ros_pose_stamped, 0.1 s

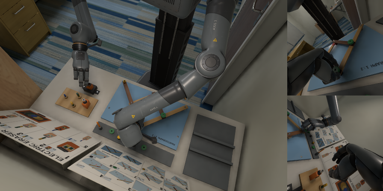R 534 -117 990, 46 11 -88, 58 72 39, 30, tips 17 23 123, 26 70 124, 6 70 124, -13 40 67. L 524 196 879, 0 -1 -100, 89 45 -1, 15, tips 16 -30 123, 25 -62 124, 6 -62 124, -14 -43 56. Base. Camera 752 357 1696, -40 -25 -88, -58 82 3
right_pose: {position: {x: 0.5337, y: -0.1165, z: 0.9897}, orientation: {x: 0.351, y: 0.904, z: 0.138, w: 0.203}}
right_gripper: {position: 0.0302}
right_thumb: {thumb_x: 0.0170, thumb_y: 0.0234, thumb_z: 0.1232}
right_index: {index_x: 0.0256, index_y: 0.0699, index_z: 0.1244}
right_middle: {middle_x: 0.0056, middle_y: 0.0703, middle_z: 0.1241}
right_ring: {ring_x: -0.0131, ring_y: 0.0401, ring_z: 0.0671}
left_pose: {position: {x: 0.5243, y: 0.1962, z: 0.8793}, orientation: {x: 0.525, y: 0.851, z: -0.004, w: 0.001}}
left_gripper: {position: 0.0151}
left_thumb: {thumb_x: 0.0163, thumb_y: -0.0304, thumb_z: 0.1231}
left_index: {index_x: 0.0249, index_y: -0.0624, index_z: 0.1244}
left_middle: {middle_x: 0.0056, middle_y: -0.0616, middle_z: 0.1239}
left_ring: {ring_x: -0.0136, ring_y: -0.0430, ring_z: 0.0560}
base: {forward: 0.0000, left: 0.0000, turn_left: 0.000}

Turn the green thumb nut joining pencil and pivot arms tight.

right_pose: {position: {x: 0.5331, y: -0.1165, z: 0.9901}, orientation: {x: 0.351, y: 0.904, z: 0.138, w: 0.203}}
right_gripper: {position: 0.0305}
right_thumb: {thumb_x: 0.0171, thumb_y: 0.0229, thumb_z: 0.1233}
right_index: {index_x: 0.0256, index_y: 0.0702, index_z: 0.1244}
right_middle: {middle_x: 0.0056, middle_y: 0.0705, middle_z: 0.1242}
right_ring: {ring_x: -0.0131, ring_y: 0.0404, ring_z: 0.0666}
left_pose: {position: {x: 0.5244, y: 0.1963, z: 0.8791}, orientation: {x: 0.604, y: 0.797, z: -0.002, w: -0.004}}
left_gripper: {position: 0.0000}
left_thumb: {thumb_x: 0.0185, thumb_y: -0.0476, thumb_z: 0.1181}
left_index: {index_x: 0.0240, index_y: -0.0522, index_z: 0.1208}
left_middle: {middle_x: 0.0056, middle_y: -0.0550, middle_z: 0.1211}
left_ring: {ring_x: -0.0134, ring_y: -0.0422, ring_z: 0.0567}
base: {forward: 0.0000, left: 0.0001, turn_left: 0.000}
